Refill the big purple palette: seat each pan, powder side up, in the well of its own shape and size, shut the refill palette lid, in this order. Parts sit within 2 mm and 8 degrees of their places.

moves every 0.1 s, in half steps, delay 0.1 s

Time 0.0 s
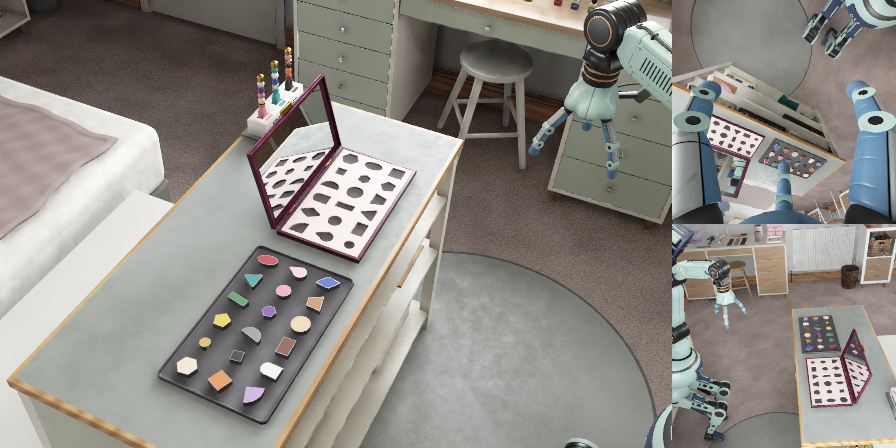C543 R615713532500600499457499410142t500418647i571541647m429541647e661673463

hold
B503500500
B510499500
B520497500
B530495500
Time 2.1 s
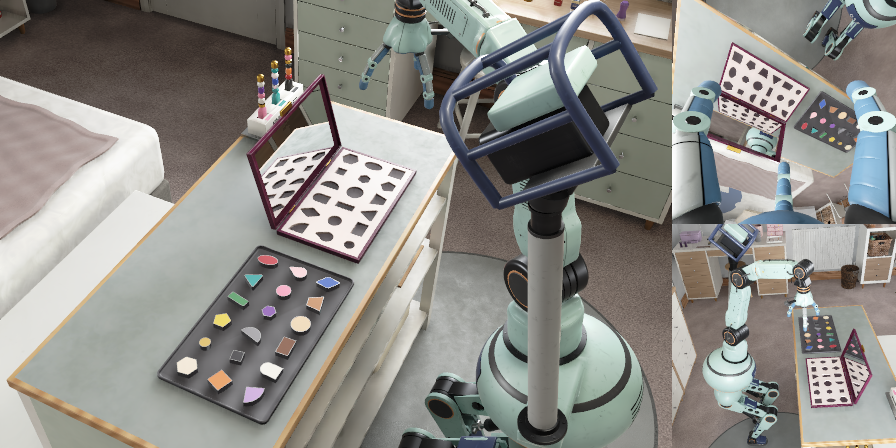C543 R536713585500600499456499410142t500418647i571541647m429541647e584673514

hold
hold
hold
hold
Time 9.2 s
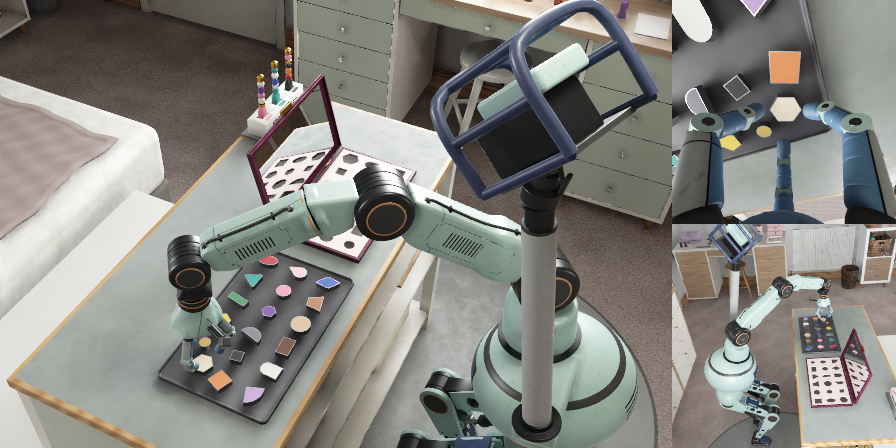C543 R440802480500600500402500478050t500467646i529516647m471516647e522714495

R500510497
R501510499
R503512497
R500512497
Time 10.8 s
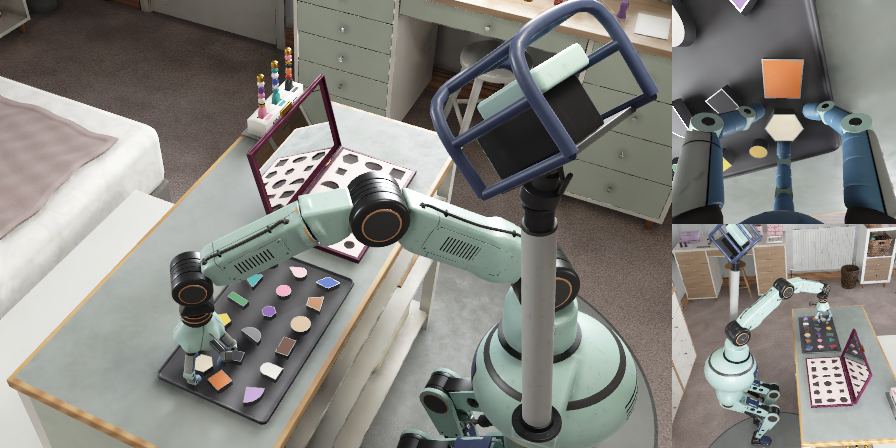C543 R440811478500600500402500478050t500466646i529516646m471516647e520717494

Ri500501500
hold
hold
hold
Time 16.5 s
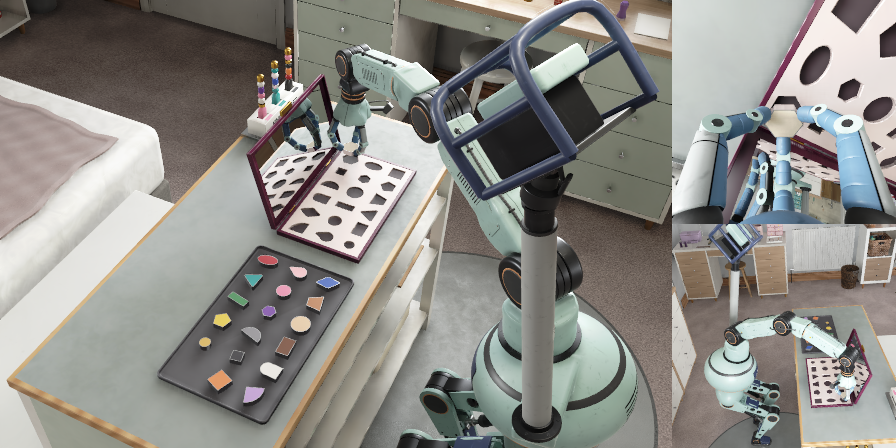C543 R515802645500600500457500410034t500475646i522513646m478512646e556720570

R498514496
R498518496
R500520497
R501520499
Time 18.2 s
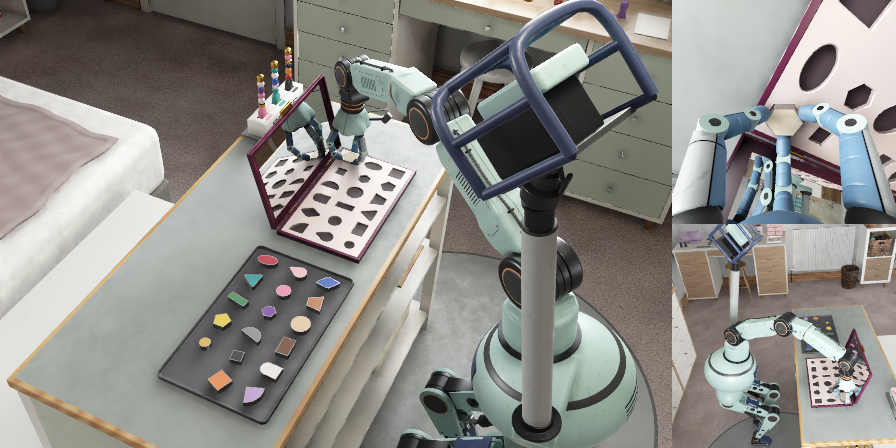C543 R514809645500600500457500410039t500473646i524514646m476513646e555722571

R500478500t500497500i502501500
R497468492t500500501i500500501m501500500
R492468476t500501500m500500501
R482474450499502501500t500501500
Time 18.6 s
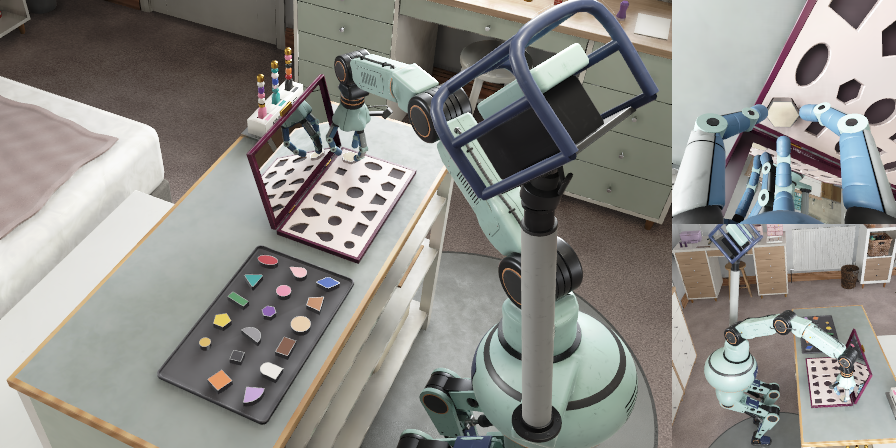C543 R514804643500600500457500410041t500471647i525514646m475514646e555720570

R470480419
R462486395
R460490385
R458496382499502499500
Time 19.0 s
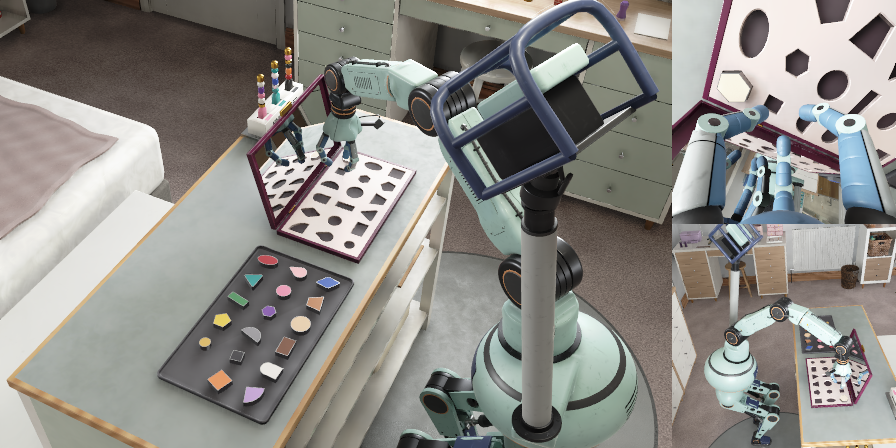C543 R507800624499600500456500410040t500472646i524514647m475514647e554707559

R456498381
R458500382
R459500381
R456500381499502501500
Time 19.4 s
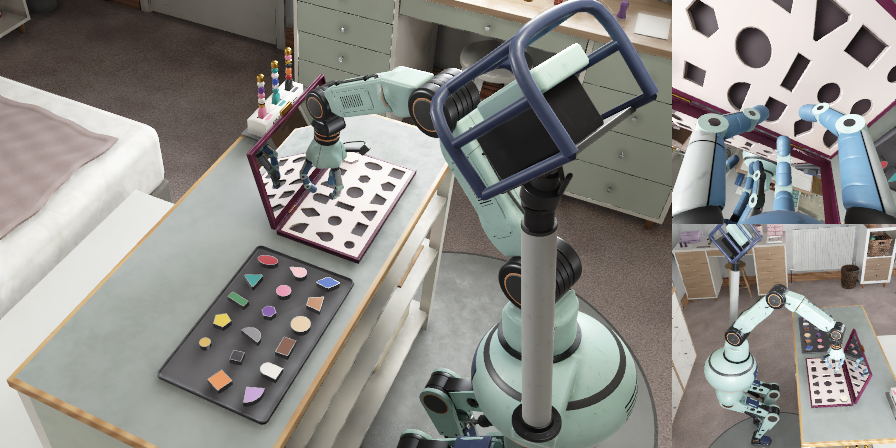C543 R498799598500600500455500411040t500472646i524514647m475514647e552696544

R456498381
R458498382
R456500381497502500500
R456500381
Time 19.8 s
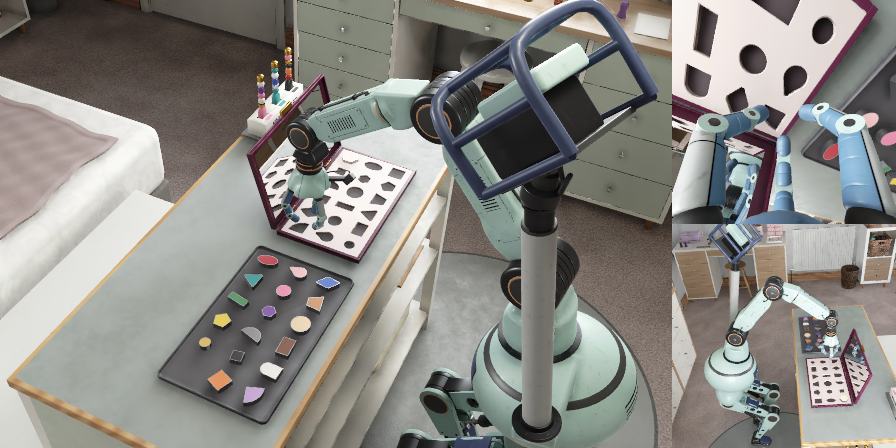C543 R488799571500600500454500411040t500472646i524514647m475514647e551691532

R458500382
R459500381
R458500382499502501500
R456500381
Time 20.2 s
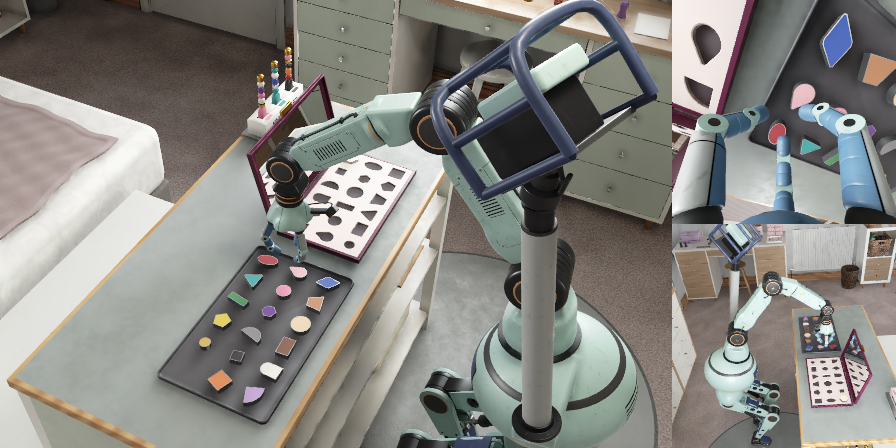C543 R479799545500600500454500411040t500472646i524514647m475514647e549689522

R456500381
R456500381497502500500
R458500382
R458500382
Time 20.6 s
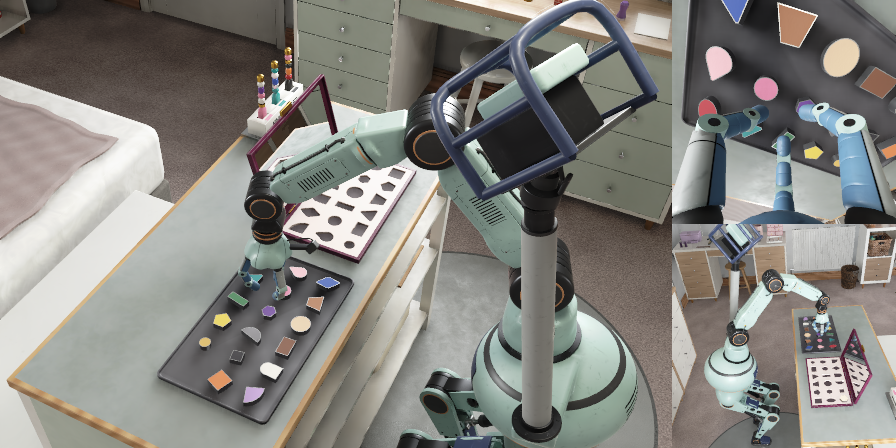C543 R469799518500600500452500412040t500472646i524514647m475514647e544690513

R458502382499502501500
R459506389
R462510400
R471510423
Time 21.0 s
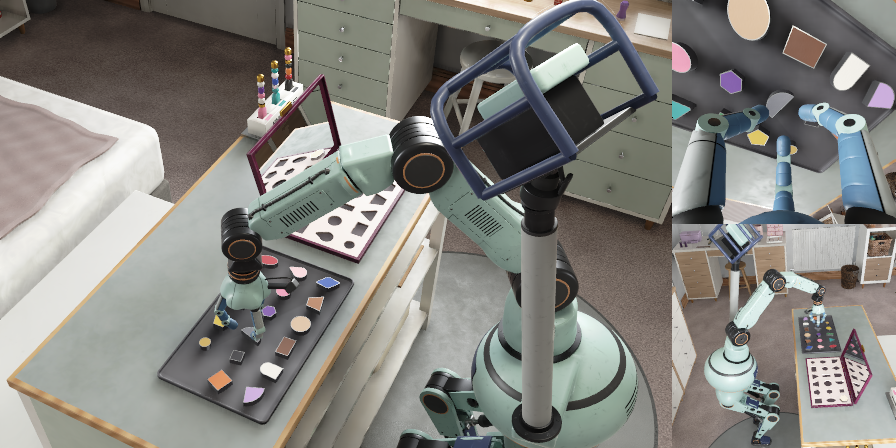C543 R460800493500600500451500413040t500472646i524514647m475514647e538695504

R483508451
R492506473
hold
R499500499
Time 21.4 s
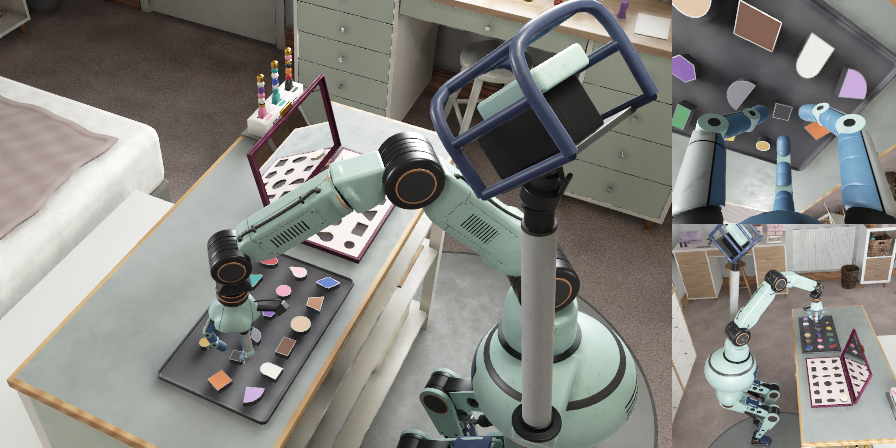C543 R457802483500600500451500413040t500472646i524514647m475514647e534699498

hold
hold
R500512503500502500500
R500524503
R500532503
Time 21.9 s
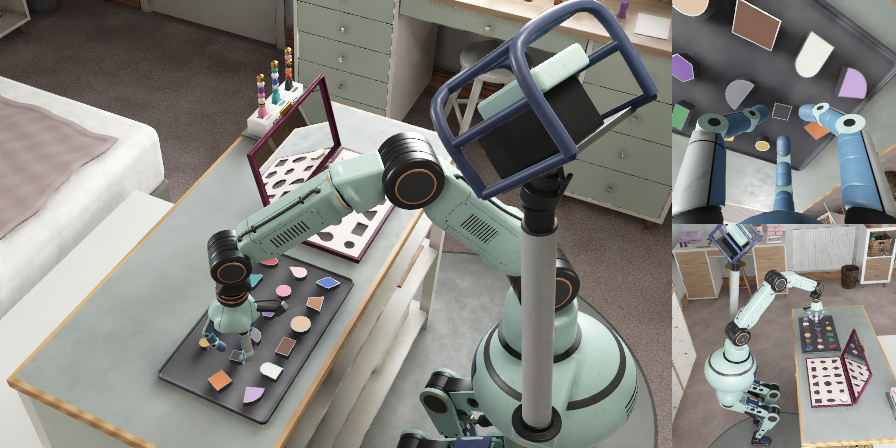C543 R457802483500600500451500413040t500472646i524514647m475514647e533699498

R500532503
R500524500
R500518500
hold
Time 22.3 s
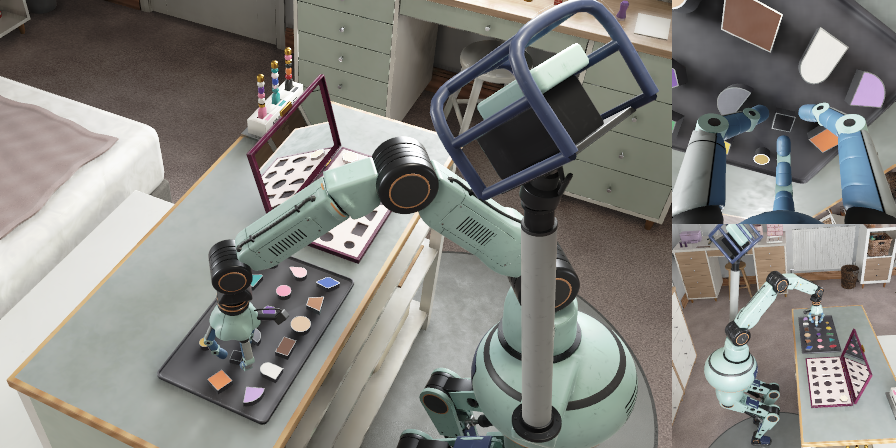C543 R457809484500600500451500413040t500472646i524514647m475514647e531702498

R500502500
Rt500505501i494497500m506497500
Rt500511501i489494500m511494500
Rt500512500
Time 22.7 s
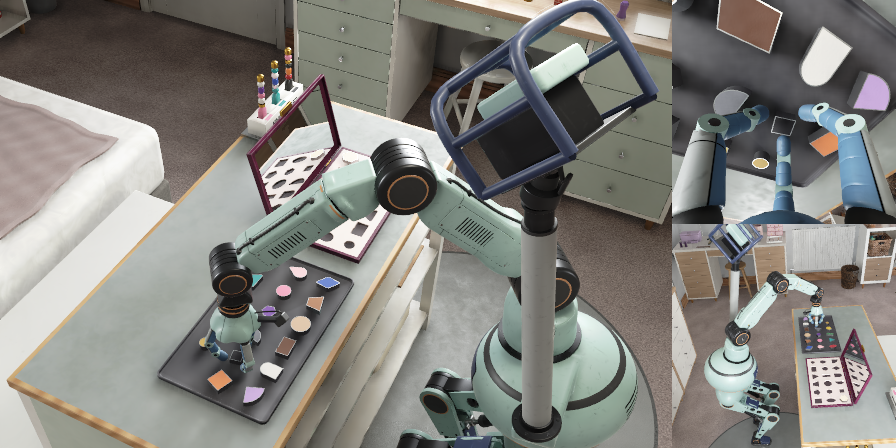C543 R457810483500600500451500413038t500473647i523513647m476513647e531702498

Rt500504498i494497497m506497497
Rt500505496i491495494m509495494
Rt500509495i487492492m514492492
Rt500509496i487493494m513494494
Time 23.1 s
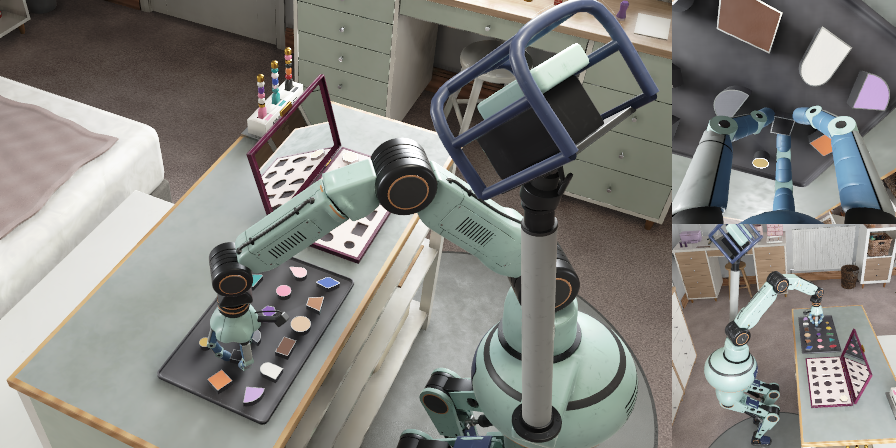C543 R457810483500600500451500413025t500480646i518510646m482510647e531702498

hold
hold
R500482500
R500466503
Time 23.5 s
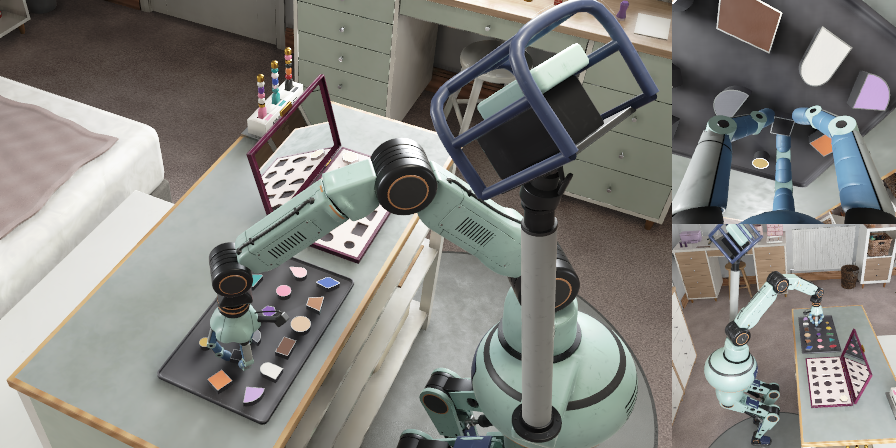C543 R457810483500600500451500413024t500480646i518510646m482509646e531702498

R506464517
R514470535
R524478567499504499500
R533484595
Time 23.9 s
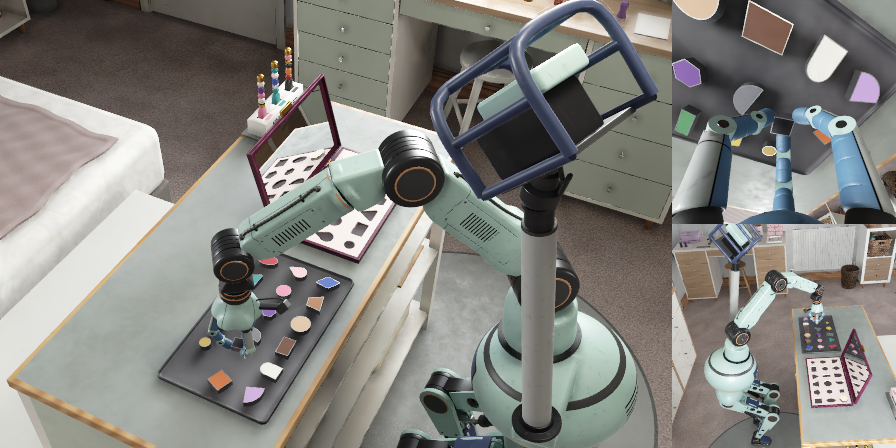C543 R458803487499600500451500413024t500480646i518510646m482509646e534698500

R541490611501506499500
R542494615501506499500
R542498618501504499500
R543500621501506499500
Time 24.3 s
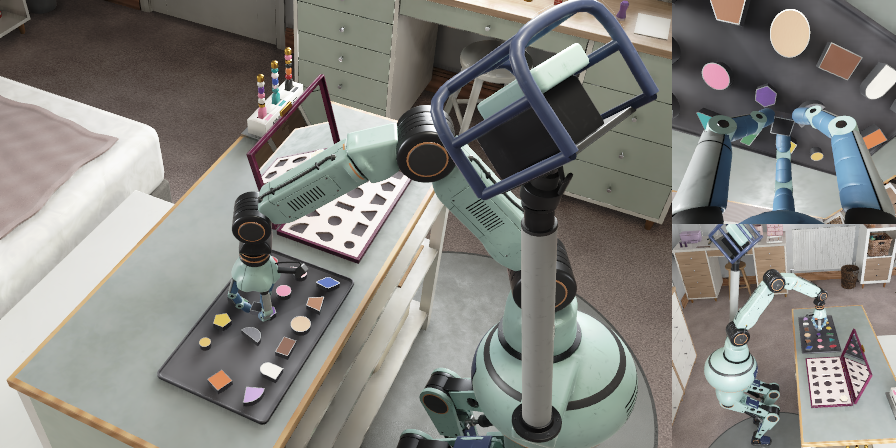C543 R466800510500600499447499415024t500480646i518510646m482509646e541692510

R543500621503506500500
R544500619501506501500
R544500619500504500500
R541500619501504499500
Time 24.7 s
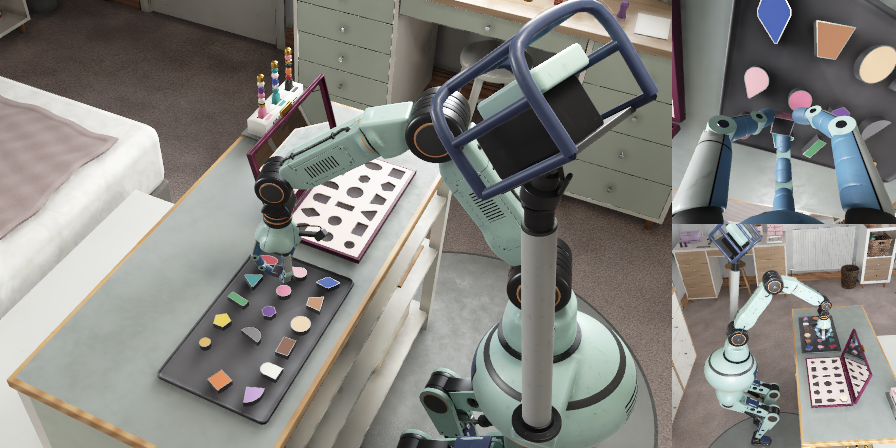C543 R476800537499600499443499418024t500480646i518510646m482509646e547689519

R542500618503506497500
R542500618501506499500
R541500616503504500500
R542500618503504500500
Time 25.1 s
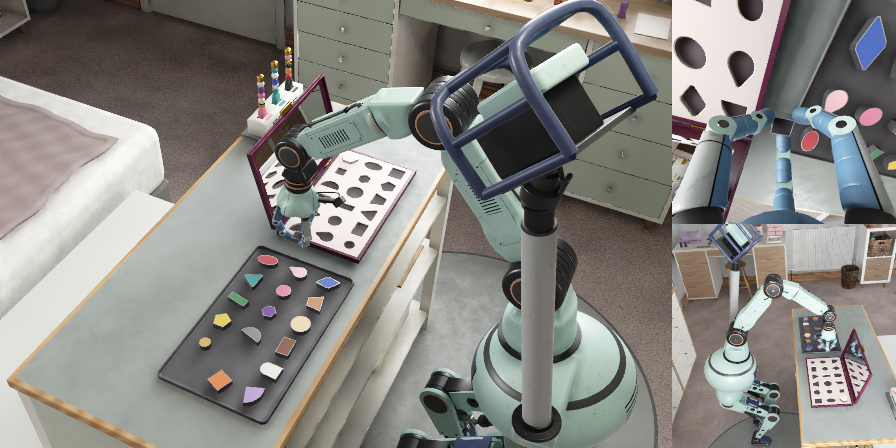C543 R485800563500600499440499420024t500480646i518510646m482509646e550690528

R542500618501506499500
R543500621501506499500
R541502619501506499500
R541500616503506500500
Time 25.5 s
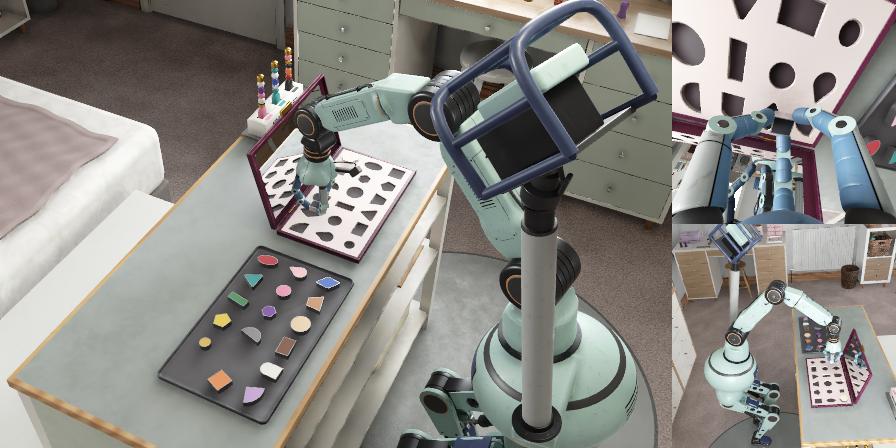C543 R495800590500600499437499422024t500480646i518510646m483509646e551694539

R542502618503506500500
R542504615
R538506605500504500500
R532506591500506500500
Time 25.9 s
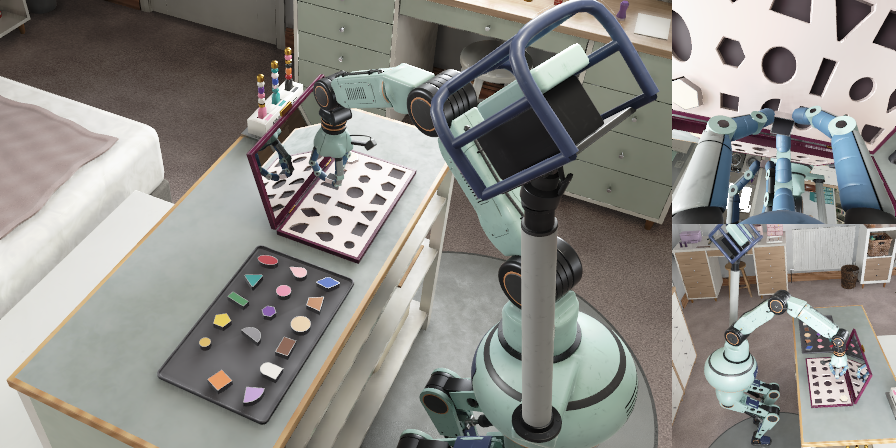C543 R504801616500600499434500424024t500480646i518510646m483509646e553702553

R521506565
R514504538
R506502517
R502500504503500500500
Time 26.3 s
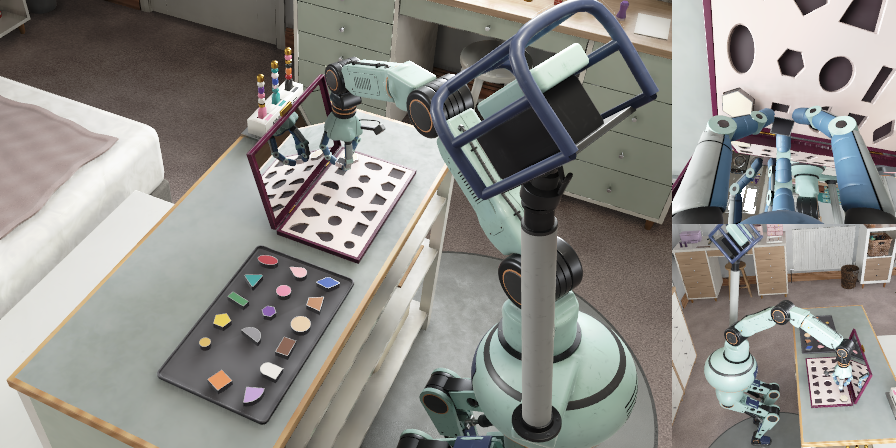C543 R509802630500600499433499426024t500480646i518510646m482509646e554710562

hold
hold
R497508500
R496516499
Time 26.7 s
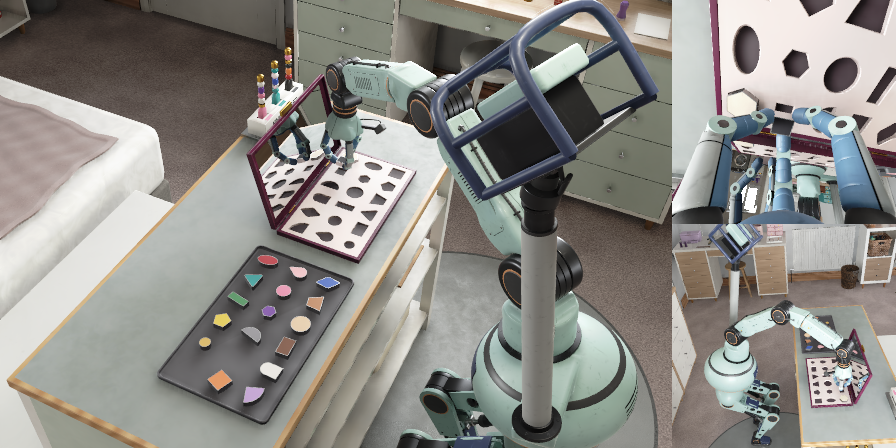C543 R509802631500600500433500426024t500480646i518510646m482509646e554710562

R496518499
R497520500500498500500
R499518501
R500516500
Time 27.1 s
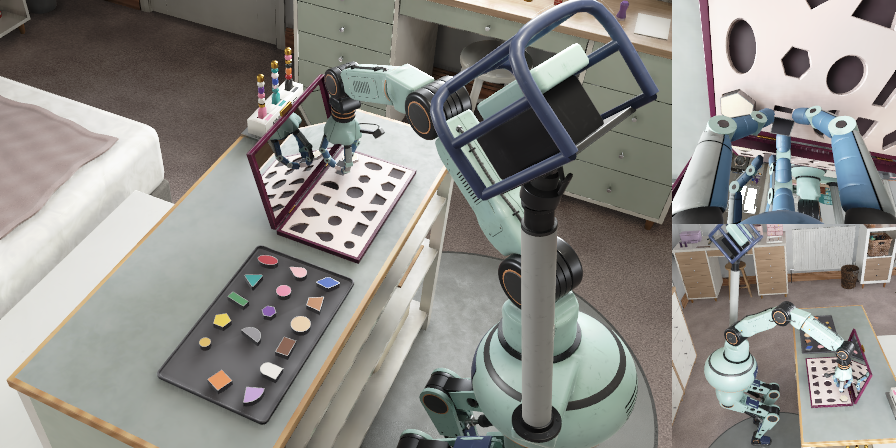C543 R509806631500600500433500426024t500480646i518510646m482509646e553712562

R500512500t500508497i487494494m512496495
R500508500
hold
hold
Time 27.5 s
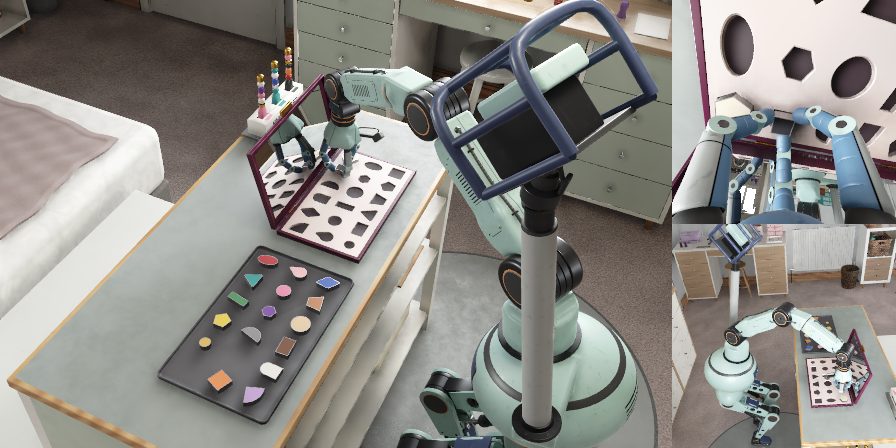C543 R509809631500600500433500426024t500480646i517510646m483510646e553713563

Rt500504498i493497497m506497497
Rt500500499i500500501m501500500
Rt500498500i502501500m498501500
Rt500497500i503502500m497502500
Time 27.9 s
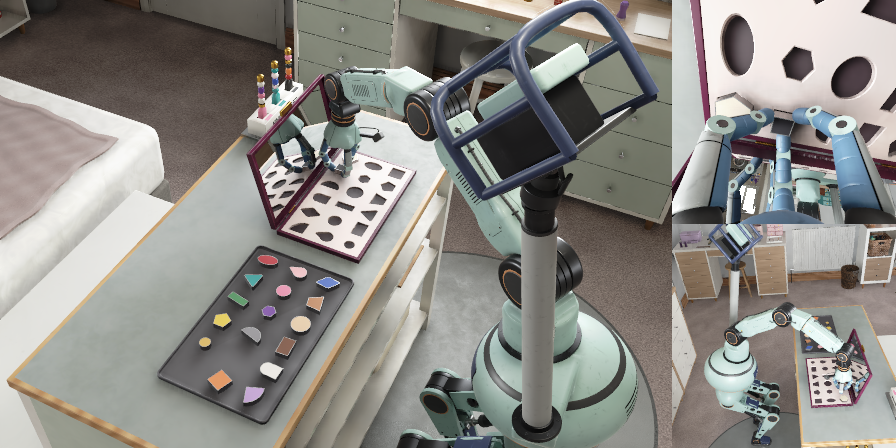C543 R509809631500600500433500426026t500479646i518510646m481510646e553713563

Rm498502500
hold
R500494500
R499480499i502501501
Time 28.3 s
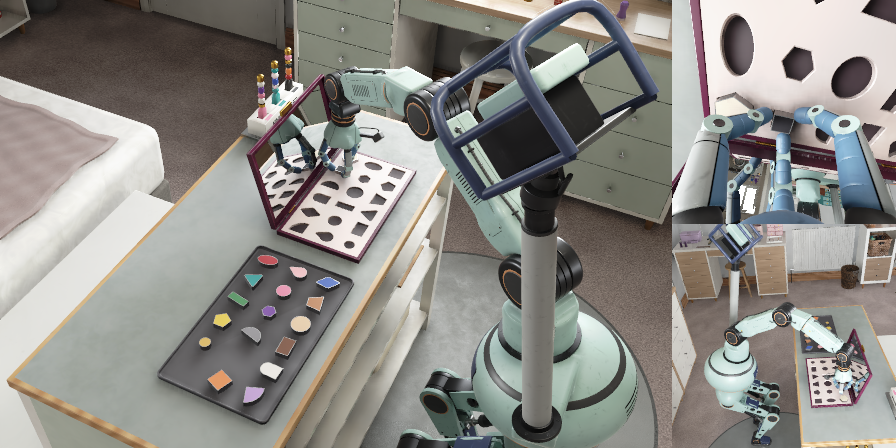C543 R509809631500600500433500426030t500476646i519511646m480511646e553713563

R497468492500502500500t500498500i503502500m498502500
R492466476500506500500
R483472451500512500500i502501500
R473480419500518500500
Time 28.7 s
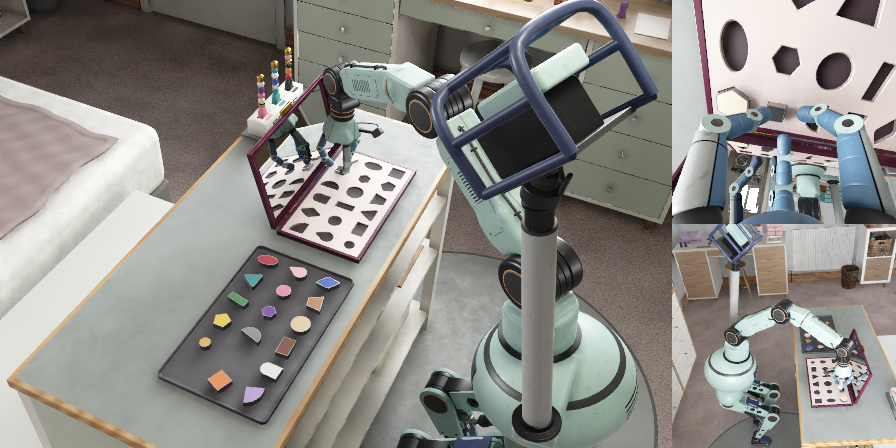C543 R507802627500600500431500428035t500475646i522513646m478513646e553710560

R465486398499522501500t500499500
R461492388499526501500
R460496385499526499500
R460498385499526499500
